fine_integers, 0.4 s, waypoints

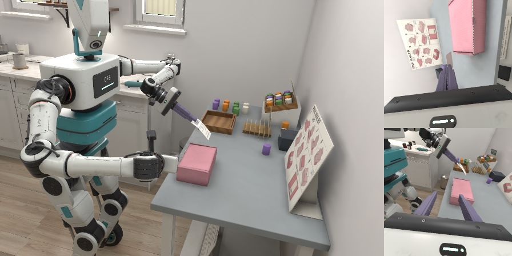R 492 -233 1035, -8 91 -40, 100 9 0, 70. L 509 119 1037, 87 0 -50, -50 -2 -87, 0. Base. Camera 752 -1055 1554, -19 89 -42, 97 24 7
49233,-23261,103451,-14258,-15645,-9306,7009,50865,11923,103736,-15992,15716,-9212,24,0,0,0

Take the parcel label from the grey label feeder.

49208,-23262,103471,-14256,-15647,-9308,7009,54132,-2066,102245,-15899,15708,-9096,0,-36,5,0
